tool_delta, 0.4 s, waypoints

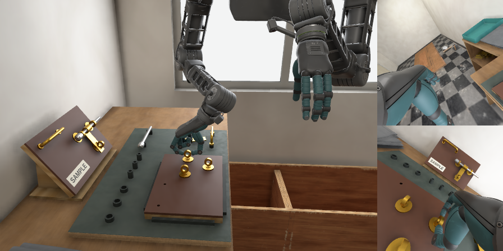R -13 490 856, -1 100 -2, -99 0 12, 12, tips 18 27 107, 19 65 109, 6 44 63, -10 42 56. L 248 229 616, 0 100 0, 10 0 99, 96, tips 15 12 123, 21 -106 124, 4 -106 125, -13 -107 122. Camera 547, -1 41 91, 100 2 0

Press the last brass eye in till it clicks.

R500500493500499498508t499495499i498506499m500500508r500498508
